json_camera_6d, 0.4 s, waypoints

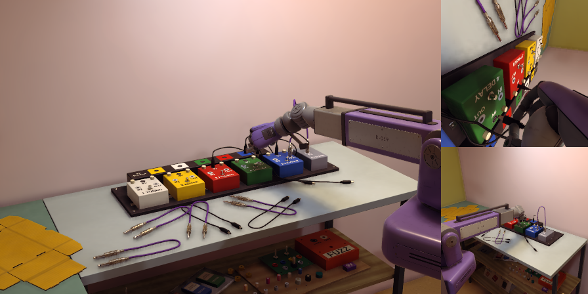R 120 7 1986, -23 30 92, -90 29 -32, 0, tips 17 37 105, 19 56 103, 7 33 70, -8 28 65, -17 31 57. Base. Camera 797, -2 -94 -34
{"arm": {"position": [0.120, 0.007, 1.986], "rotation": [0.364, 0.908, -0.206, -0.902, 0.289, -0.321], "gripper": 0.000, "thumb": [0.017, 0.037, 0.105], "index": [0.019, 0.056, 0.103], "middle": [0.007, 0.033, 0.070], "ring": [-0.008, 0.028, 0.065], "little": [-0.017, 0.031, 0.057]}, "base": [0.000, 0.000, 0.000]}

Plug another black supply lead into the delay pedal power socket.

{"arm": {"position": [0.086, 0.003, 2.023], "rotation": [0.171, 0.976, -0.134, -0.957, 0.132, -0.259], "gripper": 0.001, "thumb": [0.020, 0.054, 0.092], "index": [0.023, 0.041, 0.092], "middle": [0.007, 0.033, 0.071], "ring": [-0.008, 0.029, 0.064], "little": [-0.016, 0.031, 0.058]}, "base": [0.000, 0.000, 0.000]}
